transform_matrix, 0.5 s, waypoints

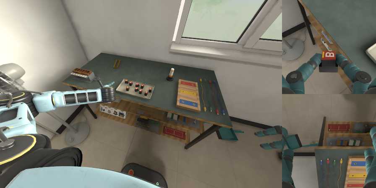R 325 -376 1052, 0 0 -100, 0 100 0, 112, tips 19 -66 131, 19 66 131, -19 66 131, -19 -66 131. L 481 417 894, 48 68 -56, 81 -58 0, 112, tips 19 92 115, 19 -92 115, -19 -17 134, -19 16 134. Base. Head 17 48. Camera 127 23 1362, 64 20 -74, 30 -95 0
right matrix: -1.000 0.000 -0.002 0.325 0.000 1.000 0.000 -0.376 0.002 0.000 -1.000 1.052; gripper: 0.112; thumb: 0.019 -0.066 0.131; index: 0.019 0.066 0.131; middle: -0.019 0.066 0.131; ring: -0.019 -0.066 0.131
left matrix: 0.325 0.812 0.485 0.481 0.450 -0.583 0.676 0.417 0.832 -0.002 -0.555 0.894; gripper: 0.112; thumb: 0.019 0.092 0.115; index: 0.019 -0.092 0.115; middle: -0.019 -0.017 0.134; ring: -0.019 0.016 0.134
base: 0.000 0.000 0.000
head: 0.303 0.837

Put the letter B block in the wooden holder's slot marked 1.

right matrix: -1.000 0.000 -0.001 0.324 0.000 1.000 0.001 -0.375 0.001 0.001 -1.000 1.053
left matrix: 0.170 0.897 0.408 0.549 0.343 -0.442 0.829 0.358 0.924 -0.001 -0.383 0.895; index: 0.019 -0.092 0.116; middle: -0.019 -0.004 0.130; ring: -0.019 0.002 0.129
